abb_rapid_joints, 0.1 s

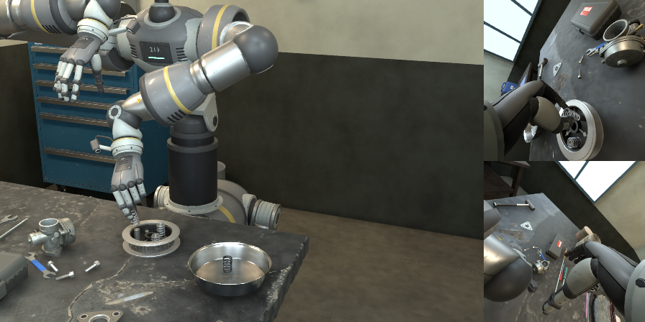R joints 127 21 -81 114 -113 99 -90, 597 33 297, 0 0 -100, 100 0 0, 81, tips 13 -10 103, 18 89 104, 3 90 105, -11 90 102, -24 88 86. L joints -55 147 58 111 50 -81 102, 646 157 71, -8 23 -97, -95 -30 0, 6, tips 12 -27 104, 13 -52 105, 6 -38 52, -8 -37 47, -18 -35 43. Torso joints 155. Camera 1482 700 521, -89 -32 -33, -35 94 2
T_ROB_R: MoveAbsJ [127.0,20.7,-81.2,114.4,-113.4,98.9,-90.2], vmax, fine, tool0;
T_ROB_R: g_MoveTo 80.6;
T_ROB_R: Set_thumb [12.5,-10.3,103.3];
T_ROB_R: Set_index [17.8,89.0,104.3];
T_ROB_R: Set_middle [3.3,89.6,105.3];
T_ROB_R: Set_ring [-10.6,89.9,102.2];
T_ROB_R: Set_little [-23.7,87.8,85.8];
T_ROB_L: MoveAbsJ [-55.0,147.0,57.8,111.3,50.3,-81.4,102.1], vmax, fine, tool0;
T_ROB_L: g_MoveTo 5.8;
T_ROB_L: Set_thumb [12.3,-26.8,103.7];
T_ROB_L: Set_index [12.9,-52.3,104.8];
T_ROB_L: Set_middle [5.8,-38.0,52.4];
T_ROB_L: Set_ring [-8.3,-36.6,47.0];
T_ROB_L: Set_little [-18.2,-35.2,42.6];
Set_torso [154.6];

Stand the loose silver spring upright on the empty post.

T_ROB_L: MoveAbsJ [-55.6,147.1,57.5,110.9,49.7,-81.0,102.4], vmax, fine, tool0;
T_ROB_L: g_MoveTo 0.0;
T_ROB_L: Set_thumb [13.2,-36.0,101.3];
T_ROB_L: Set_index [14.4,-43.8,102.3];
T_ROB_L: Set_middle [5.8,-38.0,52.3];
T_ROB_L: Set_ring [-8.4,-36.8,46.9];
T_ROB_L: Set_little [-17.7,-34.7,42.9];
